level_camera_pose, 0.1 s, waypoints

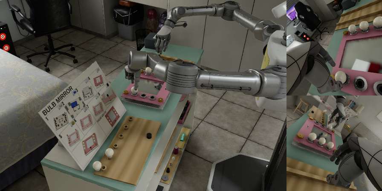R 112 793 1568, -11 98 -13, -61 -17 -77, 36, tips 14 25 134, 26 77 136, 6 76 135, -11 44 71. L -51 815 1230, 0 100 0, 33 0 -94, 29, tips 13 -19 134, 16 -80 135, 7 -48 73, -11 -45 66. Base. Camera 1740, 0 59 81, 100 1 0
R528698642489598487439483423036t500500500i500500500m500500500r500500500 L487704557500600500533500406029t500500500i500500500m500500500r500500500 B500500500

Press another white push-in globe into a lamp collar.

R528698642489598487439483423037t500499500m500501501 L486702562500600500533500406026t500497500m500500506r500501504 B500501500
